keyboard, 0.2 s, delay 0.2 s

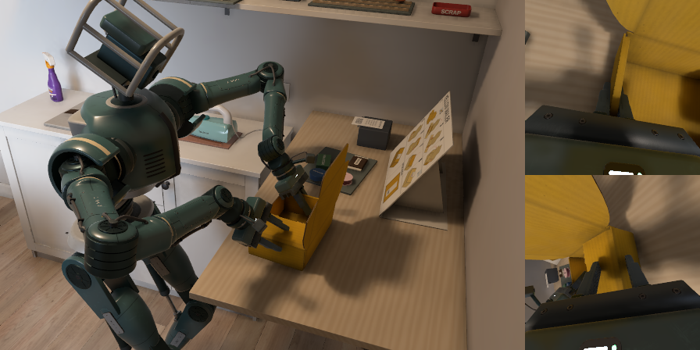R 63 732 946, 72 65 25, -33 64 -70, 45. L 156 784 1149, 55 79 -25, -43 0 -90, 9. Base. Camera 1726, 1 51 86, 100 -3 0

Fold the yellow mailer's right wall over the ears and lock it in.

R> f7 k8 e1 j2 x11 L> x1
